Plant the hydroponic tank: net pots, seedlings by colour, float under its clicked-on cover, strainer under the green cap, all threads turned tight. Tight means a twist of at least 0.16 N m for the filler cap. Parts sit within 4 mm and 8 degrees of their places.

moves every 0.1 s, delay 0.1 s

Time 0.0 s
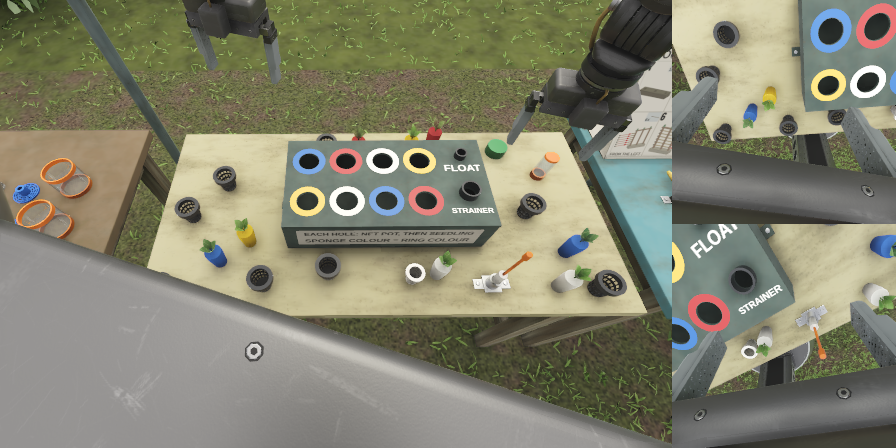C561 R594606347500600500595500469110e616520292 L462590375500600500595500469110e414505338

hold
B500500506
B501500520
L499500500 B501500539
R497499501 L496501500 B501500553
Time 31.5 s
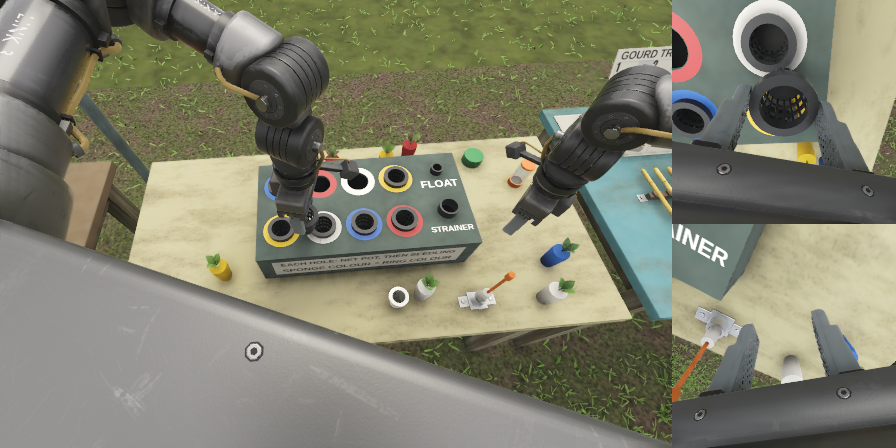C561 R594644331500600500566500575048e626542290 L486635329500600500481500402057e437538352

hold
hold
R511503498500499500500 L502500510500501500500
R522505495 L504500521500503500500
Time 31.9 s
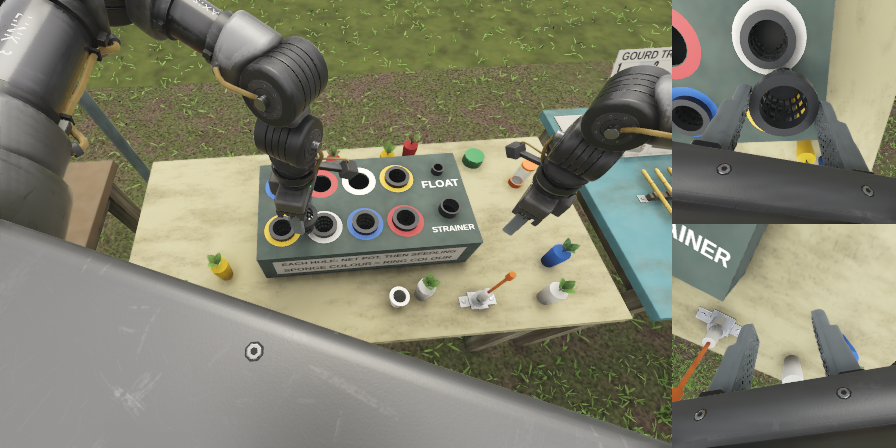C561 R594644331500600500565500576048e626542289 L485635329500600500481500402057e436538352

R535509492500498500500 L507500533500505500500
R544511491500497500500 L510500541500506500500
R549513491500496500500 L511501544500507500500
R548512491500496500500 L510502544501507500500e508498500
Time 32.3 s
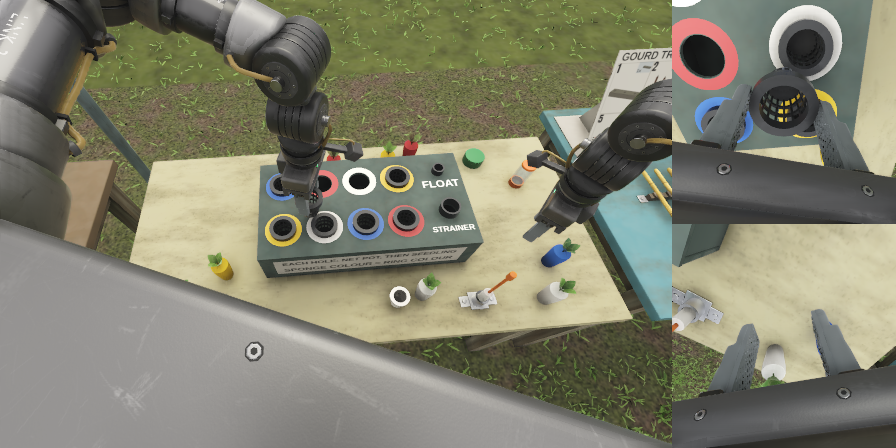C561 R612649327500600500562500578048e634545281 L489636346500600499472499404057e436538352

R541510492500497500500 L508503539501506500500
R533508493500498500500e512509485 L506503531501505500500e505500501
R525506494 L504505522500504500500e506503501
R518504496500499499500 L503506515e505503501
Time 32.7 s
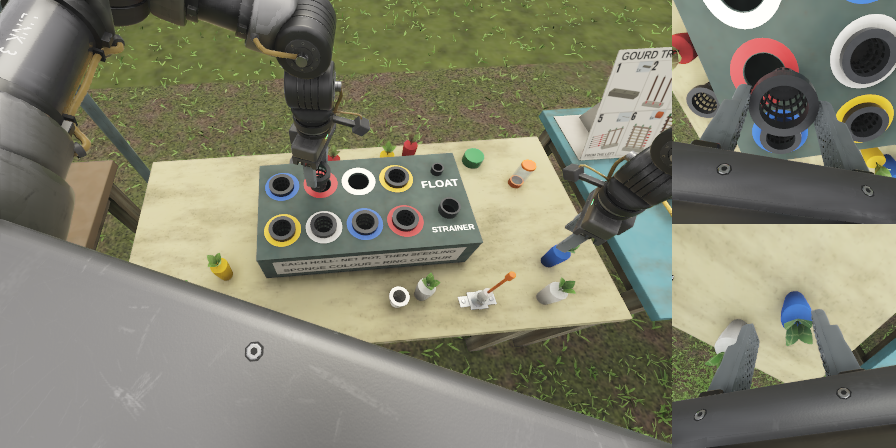C561 R627653324499600500559501580048e640548275 L492638360500600499465499406057e439539352

R509502498 L502504508501501500500
R503501499 L500502503
hold
hold
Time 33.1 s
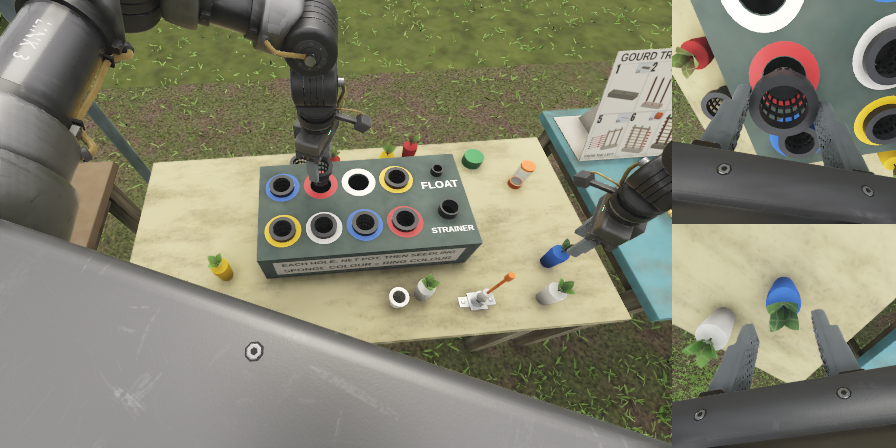C561 R630654324500600500559500581048e640549275 L493639362500600500464500407057e441540352

hold
hold
L500517499
L500533499
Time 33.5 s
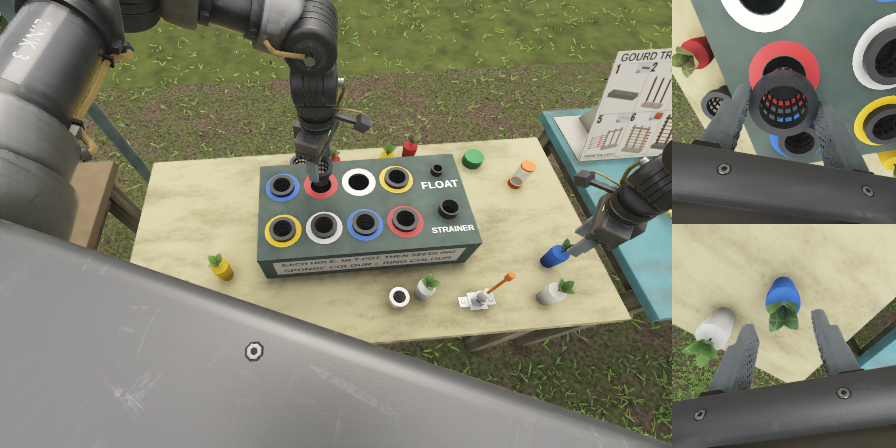C561 R630654324500600500559500581048e640549275 L493641362500600500464500407057e441542352

L499535499
L500525500
L500515500
R500500499 L500506500500500500512
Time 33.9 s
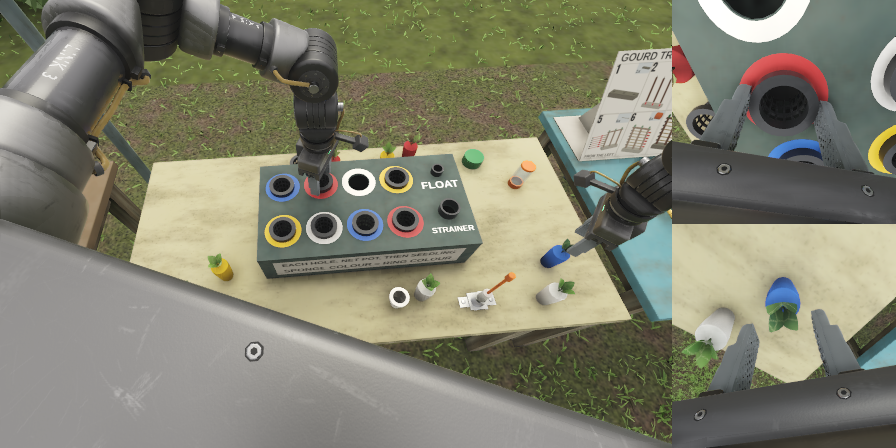C561 R630654324500600500559500581048e640549275 L493653362500600500464500407057e443550352

hold
hold
hold
L500498500
L500487500
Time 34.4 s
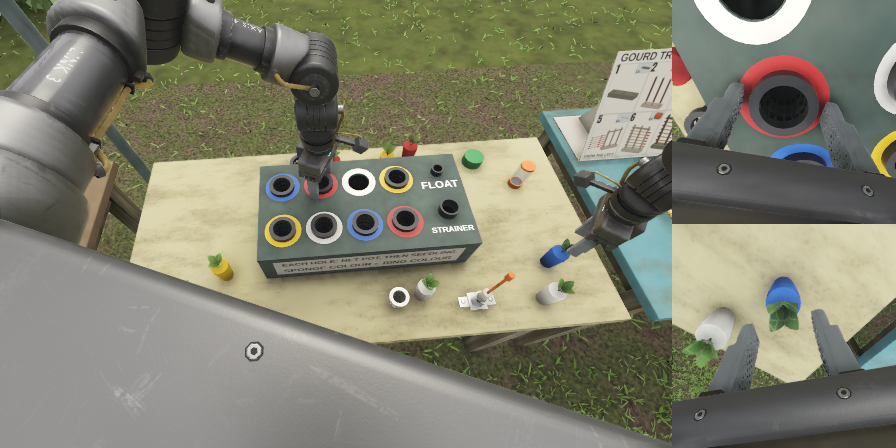C561 R630654324500600500559500581048e640549275 L493653362500600500464500407069e443550352

L498477503500502500500
L490479518500509500500e493480500
L482488535500516500500
L476498545500518500500
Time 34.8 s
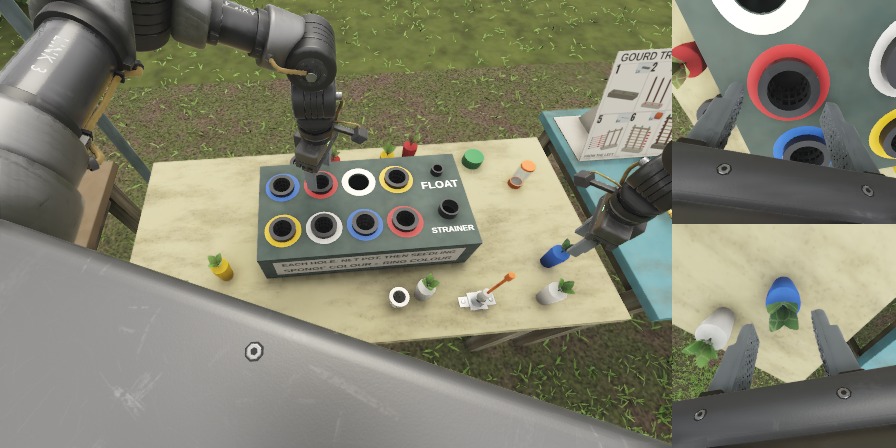C561 R630654324500600500559500581048e640549275 L490645367500600500456500410069e440543353

L476506548500519500500
L476515546500519500500e502515501
L479521541500518500500e507523499
L486528525500513500500e507530499
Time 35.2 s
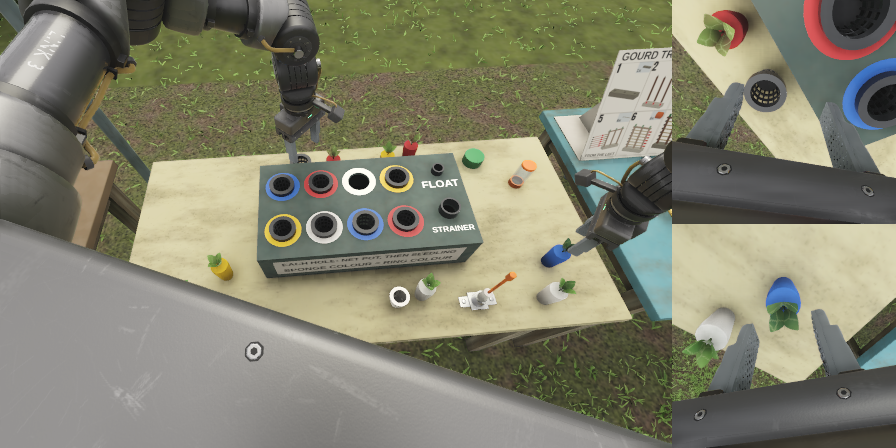C561 R630653324500600500559500581048e640548275 L480649386500600499434500425069e441548352

L495532511501507500500
L499530502
L500521500
L500511499
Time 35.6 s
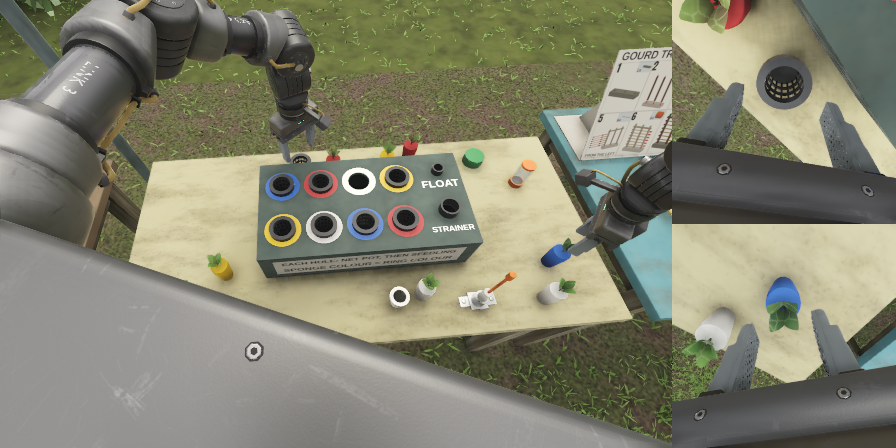C561 R630653323500600500559500581048e640548275 L478662391500600500427500432069e444558352

hold
hold
R499522500500500500497 L500510499500500500497
R499542500 L500519500
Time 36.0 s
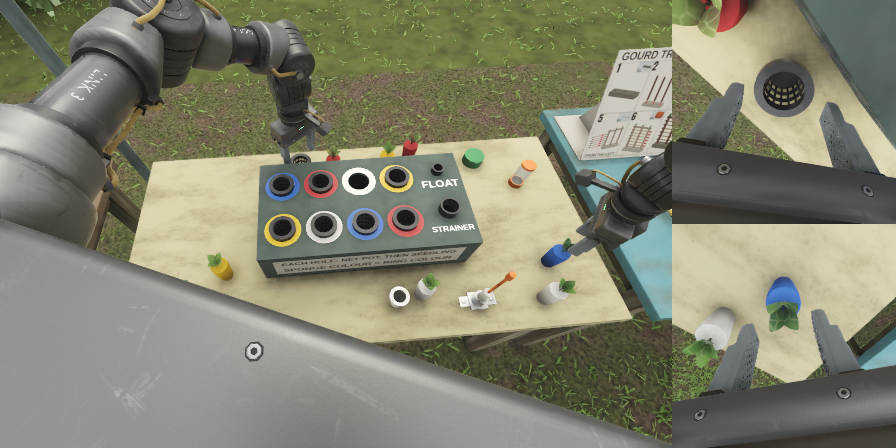C561 R630654324500600500559500581048e640550275 L478663391500600500427500432069e445560352

R499540499 L500520500
R500522500 L500513501500500500497
R500509499501500500500 L500507499
hold
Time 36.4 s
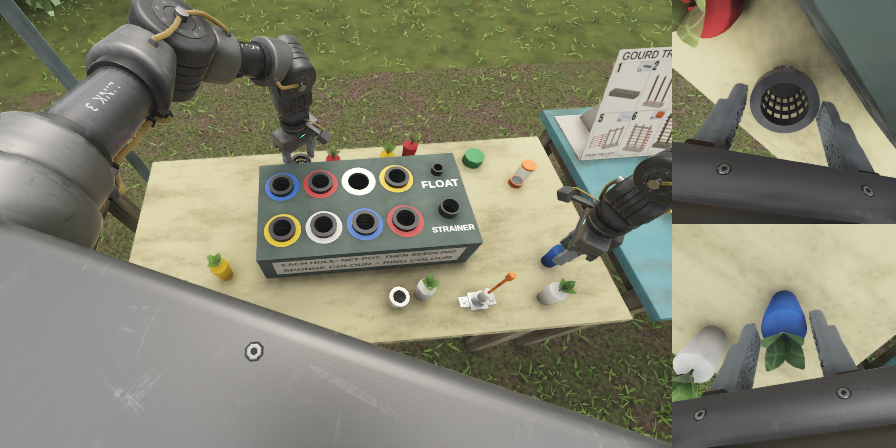C561 R629668323500600499559500581045e637558276 L477670391500600500427499432063e446565350

R499499500500500500497
L500500500500500500497
R500500501500500500497
L500500500500500500497
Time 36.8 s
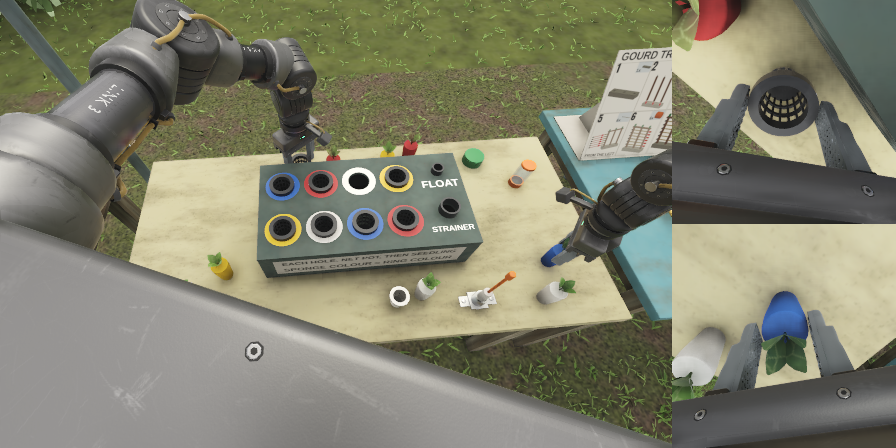C561 R629668323500600500559500581039e637559277 L478670391500600500427500432060e447565350

R500500499500500500497
L500499500500500500497
R500500499500500500497
L500500500
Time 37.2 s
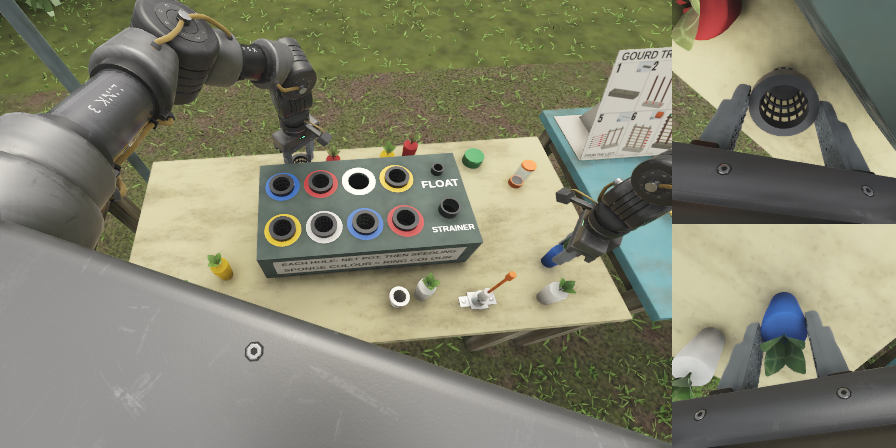C561 R629668323500600500559500581037e638559277 L478670391500600500427500432057e447565351

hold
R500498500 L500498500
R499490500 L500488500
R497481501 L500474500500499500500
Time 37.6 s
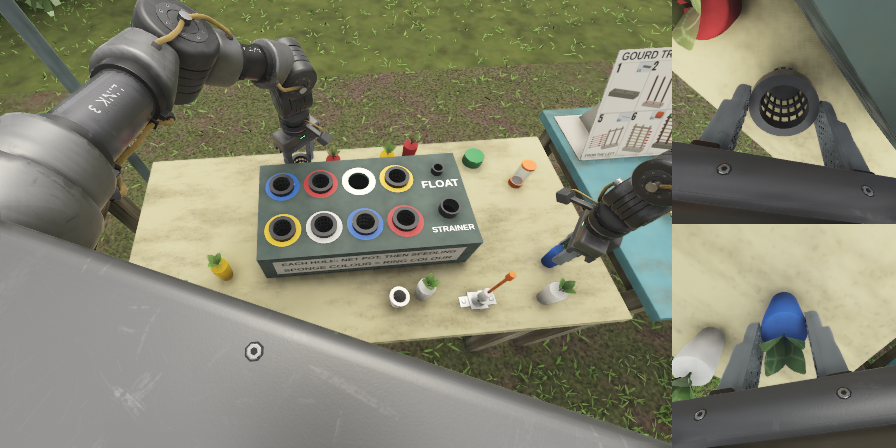C561 R629666323500600500559500581037e638558276 L478668391500600500427500432057e446563351

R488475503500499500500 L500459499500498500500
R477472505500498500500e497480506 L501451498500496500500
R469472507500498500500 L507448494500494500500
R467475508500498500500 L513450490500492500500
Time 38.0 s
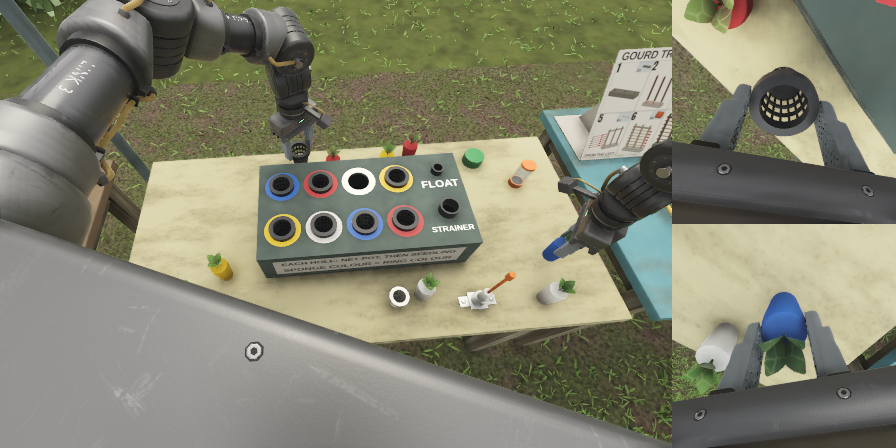C561 R621656326500600500557500582037e637550278 L479649390500600500431500428057e440550352

R467477507500498500500 L523457484500491500500
R467478507500498500500 L531466478499491500500e508478500
R466479508500498501500 L538477472499491500500e518485499
R466479508500498500500 L541487470500491500500
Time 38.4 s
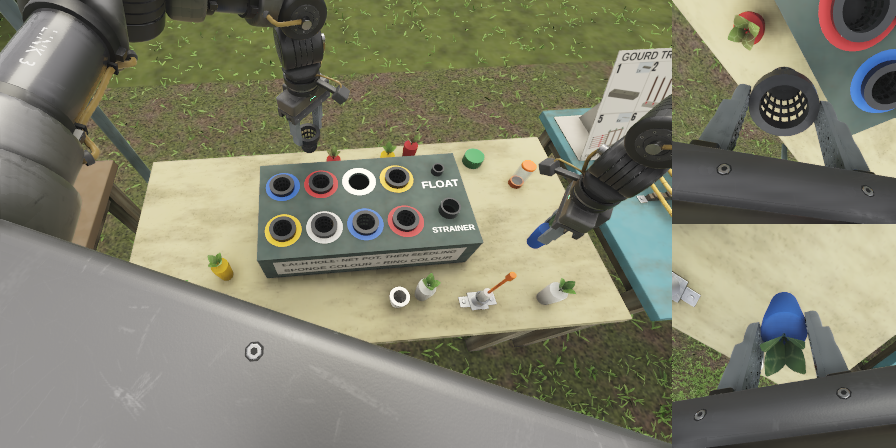C561 R607646329500600501555500584037e633545283 L491634381500600500441500419057e443541352

R465479509500498500500 L544498468500492500500
R465479509499498500500e482484516 L543504469499492500500
R470482507499498500500 L537509473499492500500
R474485505500498500500 L530510478500493500500
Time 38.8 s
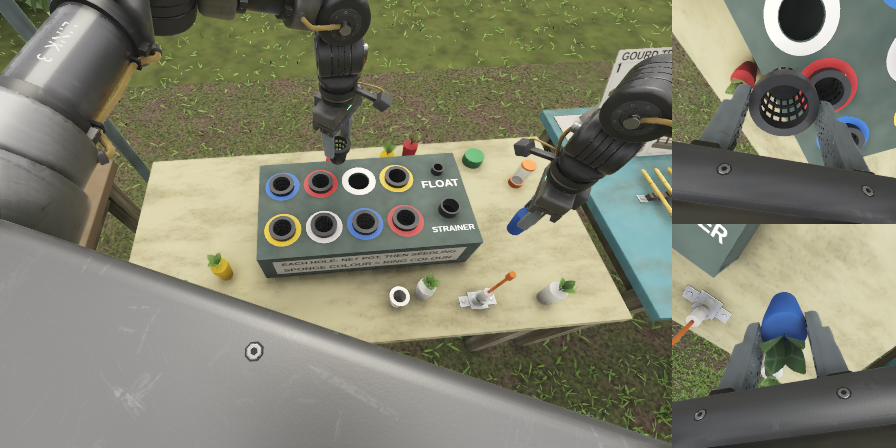C561 R593637332500600500552500585037e626539290 L508634369500600500451500413057e455542351

R481488504 L521510484500496500500
R487492503 L515510489500497500500
R493495502 L508506495
hold
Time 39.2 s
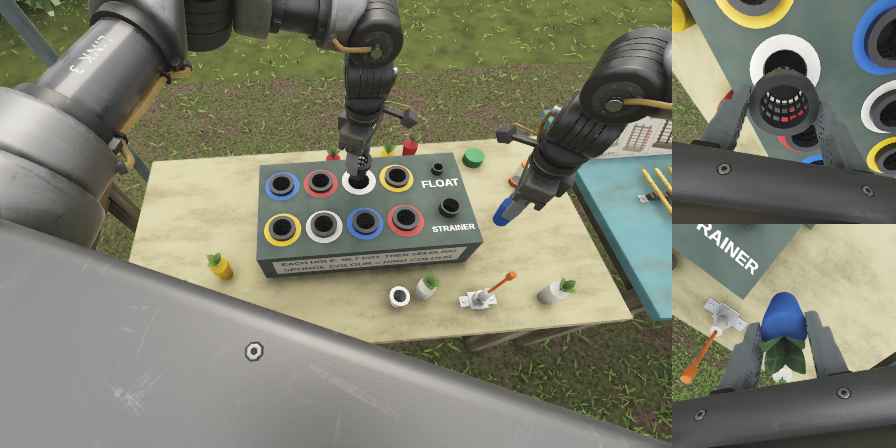C561 R587633334500600500552499586037e622537292 L515638364500600500456500410057e461546350

hold
hold
hold
L498517500
L497533500
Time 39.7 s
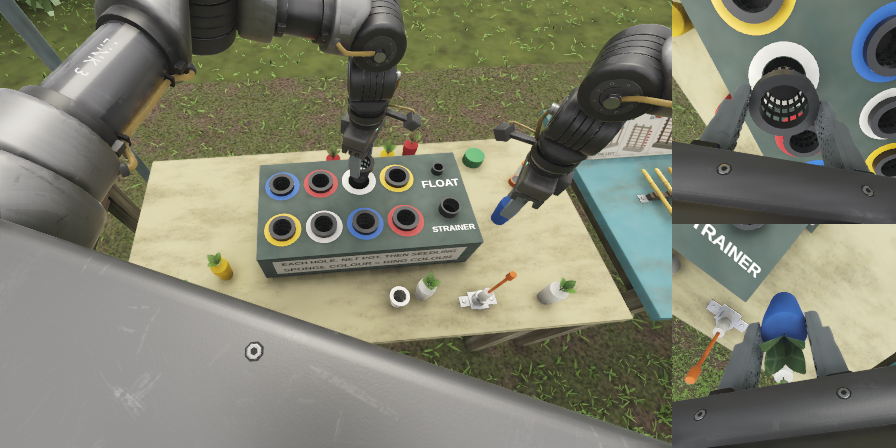C561 R587633334500600500552500586037e622537292 L515638364500600500456500410057e461548350

L498535500
L500525501e505513498
L500514500
L500506499500500499512
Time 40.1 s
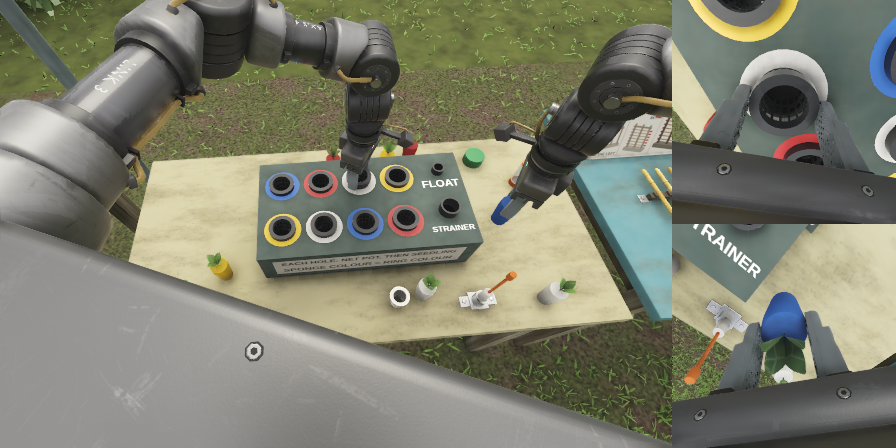C561 R587634333500600500552500586037e622537292 L515652364500600500456500410057e463555349

hold
L499500500500500500500
R499500500
R497500500 L500498500
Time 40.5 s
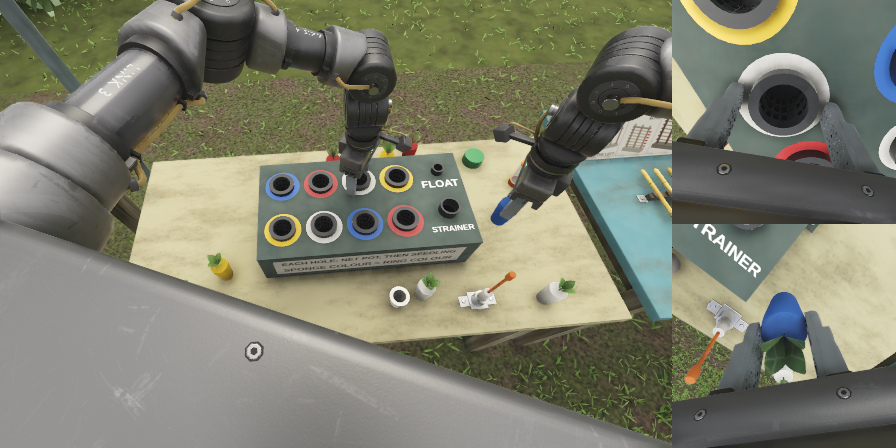C561 R587634334500600500552500586037e622537292 L515653364500600500456500410069e463555350

R483497500500499500500 L501492500
R466494500 L499485501500500500497
R451493500 L493482507500499500500
R444493501e463497522 L487483513500498500500
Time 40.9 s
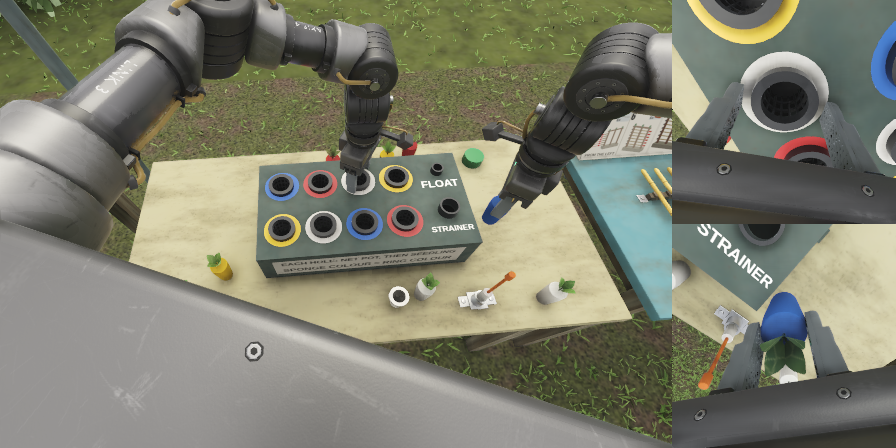C561 R574632334500600500551500586037e615537297 L513648365500600500456500410066e461552350

R441495502e460498522 L482490520500497500497
R441496502e456499521 L480496524500497500500
R442498501 L478500525500497500497
R443499500 L479500525500497500500
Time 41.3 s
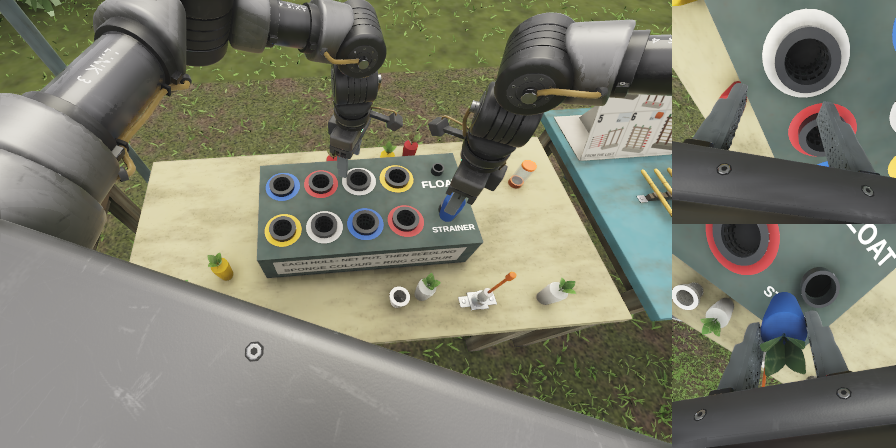C561 R550630334501600500551499586037e597536306 L506645374500600500460500408060e456550351

R442500500 L481500522500497500497
R443501500500500501500e448500512 L484501518500497500500
R450503501e452495508 L488501513500498500497
R459504501e459498505 L491500509
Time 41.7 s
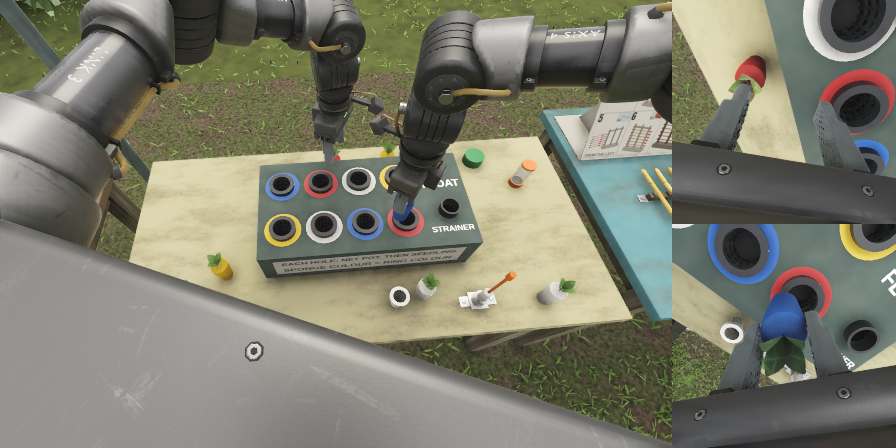C561 R529631335500600500551500586037e577537311 L499646382500600499464499407054e453551351

R471507500e472505503 L496500505501499500497
R482507500e481505501
R492506500e490505501
hold
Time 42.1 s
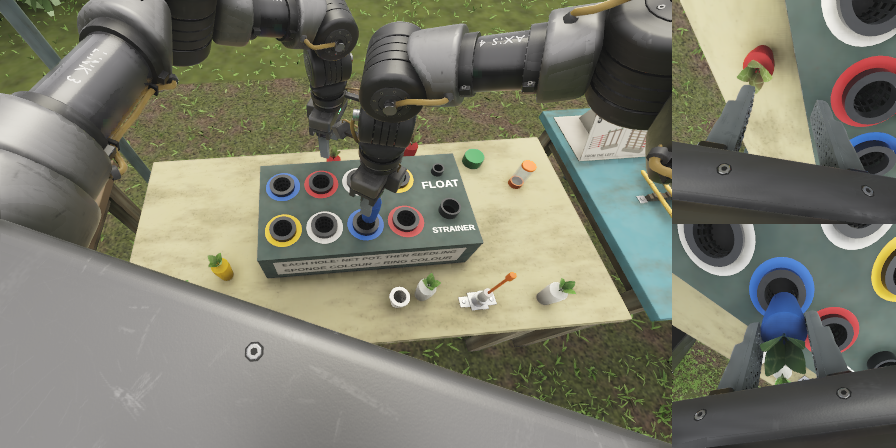C561 R518633335500600500551500586037e568538312 L498645384500600500465500407051e452550352

L500499500
hold
R500503500 L500499500500500500497
R500520500 L500499500500500500497
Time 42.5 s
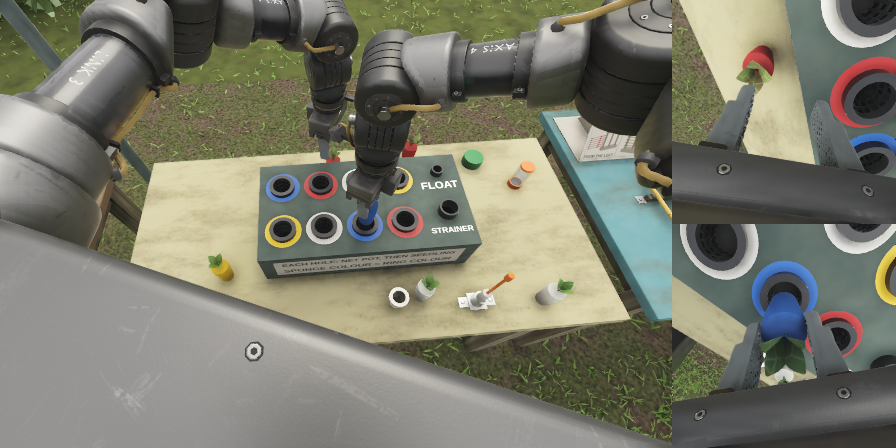C561 R518635335500600500551500586037e568540312 L498647384500600500465500406051e452551352

R501538500
R501538499
R501527500
R499514500500500500500
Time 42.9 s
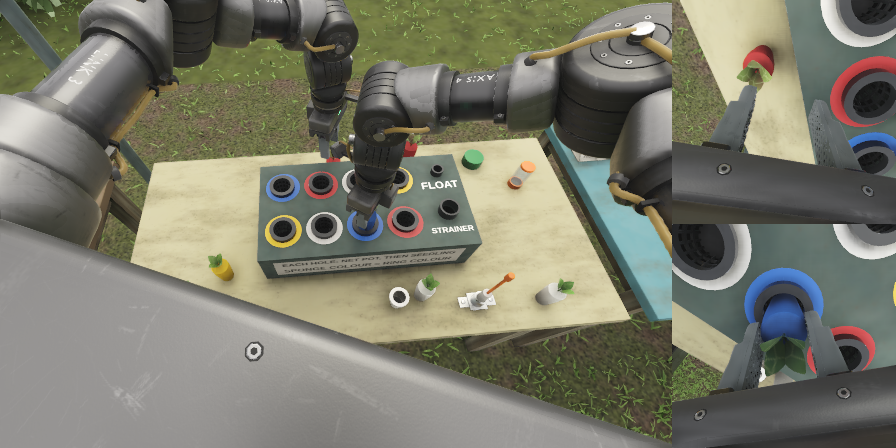C561 R518648335500600500551500586037e566551312 L498647383500600500465500406048e452551351

R499506499500500500514
R500501500
hold
hold
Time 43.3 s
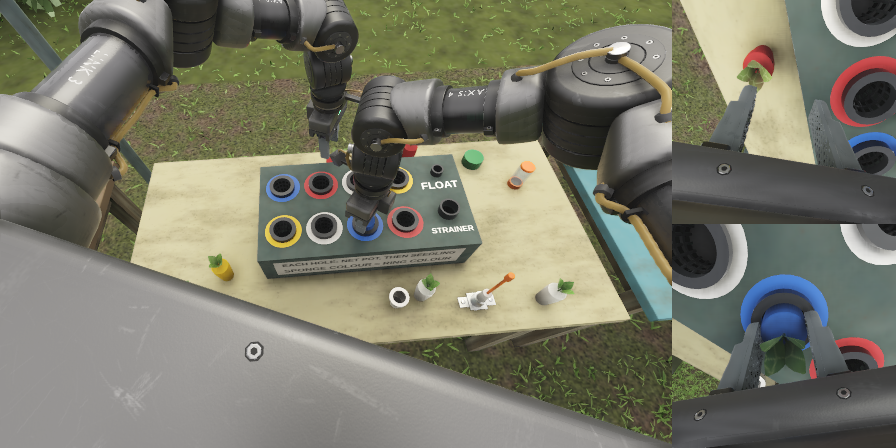C561 R518651335500600500551500586051e566552312 L498647384500600500465500406048e453551352

hold
hold
R500497499
R500487499
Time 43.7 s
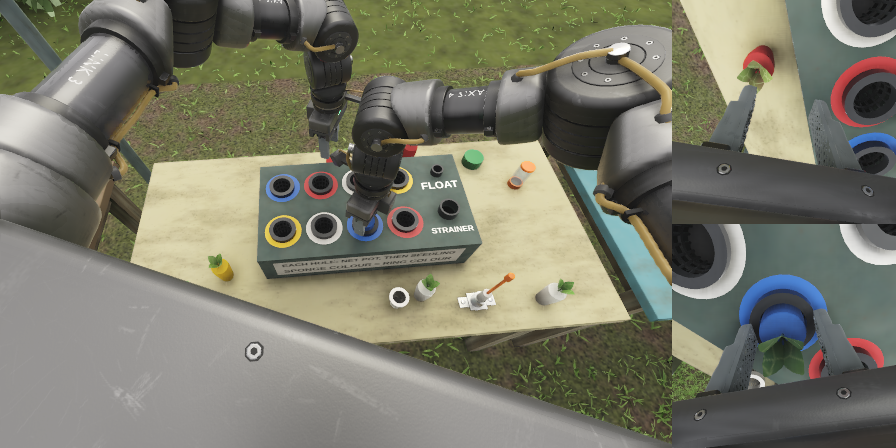C561 R518651335500600500551500586051e566552312 L498647384500600500465500406048e453551352

R501474500
R506461500e509468499
R513456499 L501499498
R532468497 L506492490
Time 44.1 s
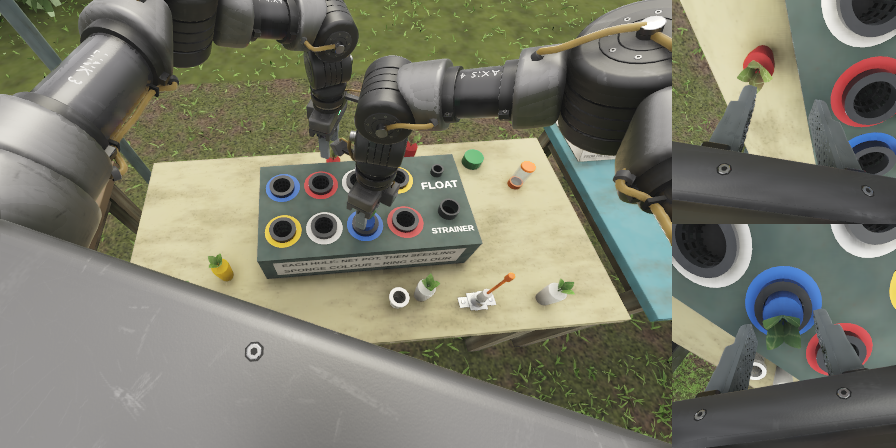C561 R520635335500600500551500586051e571539311 L498645383500600500464500407048e452550352

R548484495500499500500 L513484481
R557498493499498500500 L521481469
R559503492 L528480461500499500500e508484500
R558507490500499500500 L530482455499498500500e516480497
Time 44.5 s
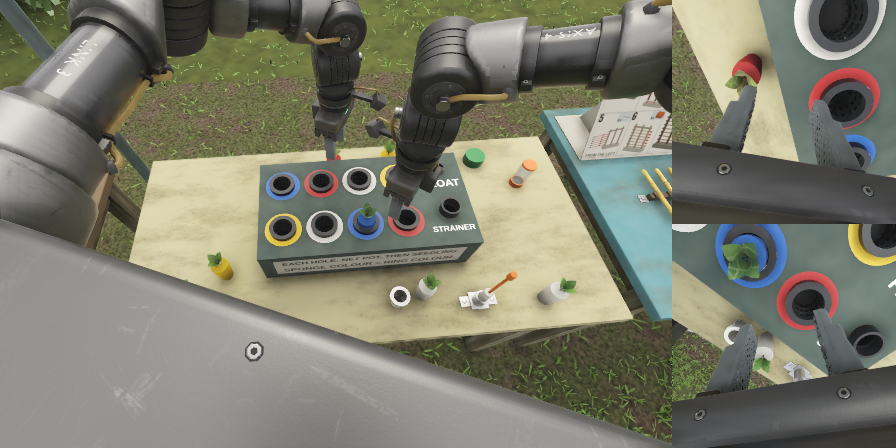C561 R539631333500600500550500587051e591535308 L504639374500600500465500406048e453545352

R556508488500498500500 L530487452499498500500e520484497
R555510485 L530493452e523493496
R554509486500499500500 L532496453500499500500e530491493
R554511484500499499500 L532501452500498500500e534495491
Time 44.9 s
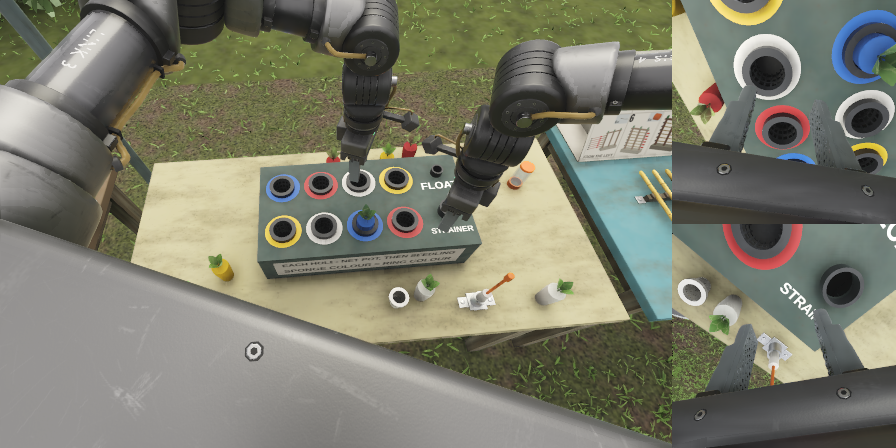C561 R563637328499600500548500588051e611538300 L517636354500600500467500406048e463542350

R554511482500499499500 L531503452e534503490
R553511480500499500500 L531506452499499500500e535507489
R552513478500499500500 L530510452499499500500
R551513477500498500500 L531512453500498500500
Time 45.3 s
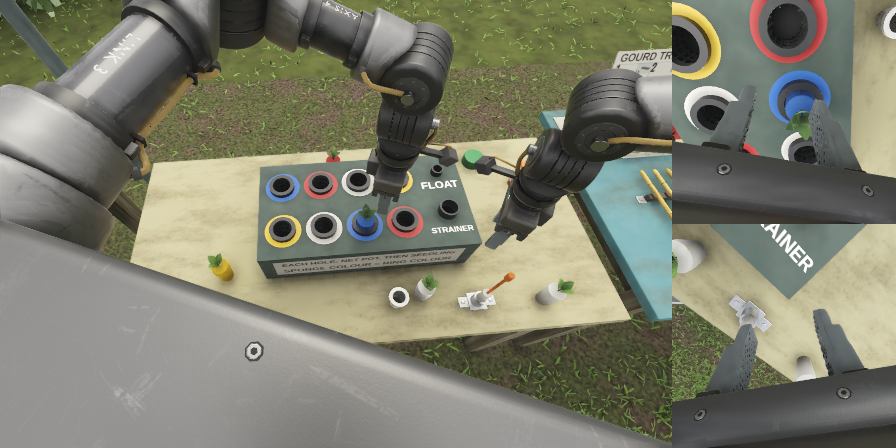C561 R588643319500600500546500589051e628540287 L532639332500600500469500405048e478544345

R550515475 L530516453
R549515475500499500500e535515460 L530518455500499500500
R547516474500499500500 L528521456500499500500
R540515476 L524521464500499500500
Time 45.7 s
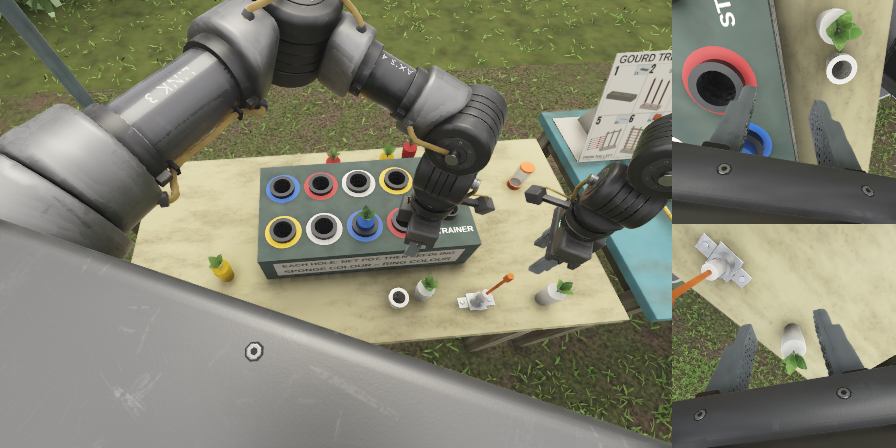C561 R606648309499600500544500590051e643545271 L543645315500600500471500404048e494552336

R533513480500499499500 L518520471499499499500
R522512486 L511519481500499499500
R514511491e508514484 L506516490
R507507496e505512490 L503510496
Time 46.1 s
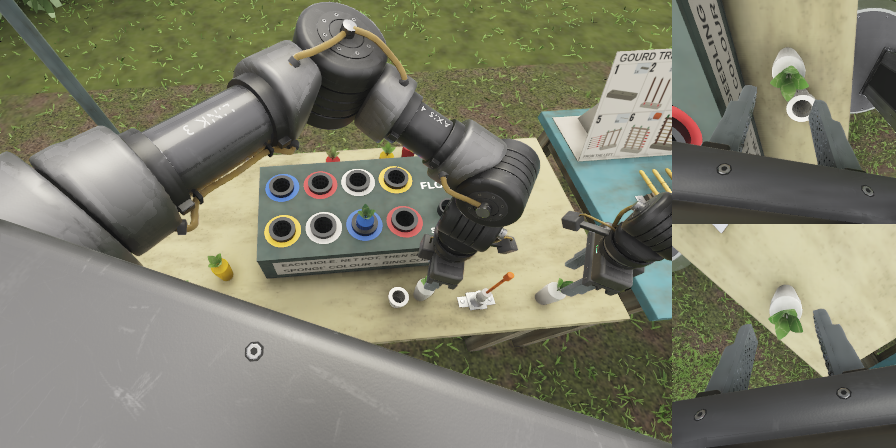C561 R619654302500600500543500590051e649549262 L550653304500600500472500404048e502559329

hold
hold
hold
hold
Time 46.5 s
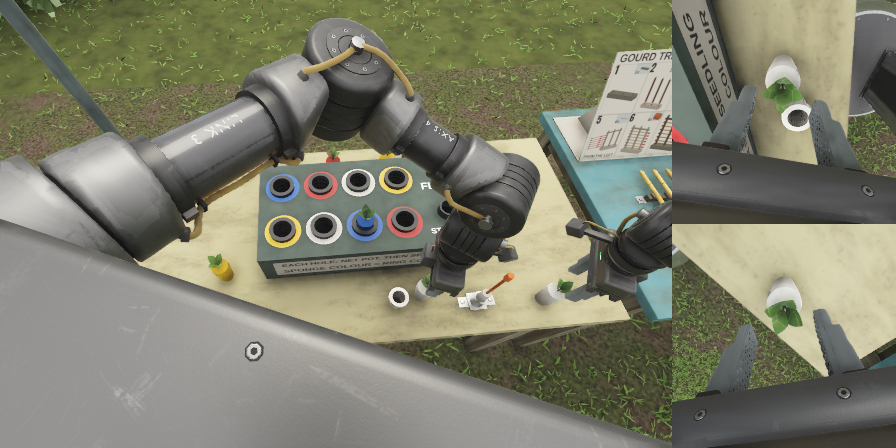C561 R620655301500600500543500590051e649551260 L550655303500600500472500404048e502560329

hold
R499522500500500500497 L499522500500500500497
R499541501 L499542501
R499539500 L500539501
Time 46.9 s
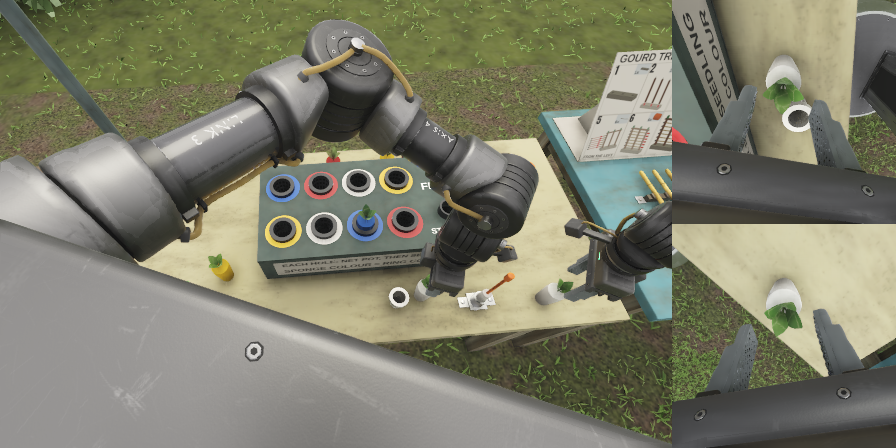C561 R620661301500600500543500590048e648556263 L550661303500600500472500404048e502566328

R500522501500500500497 L500522501
R499509500 L499509500
hold
hold
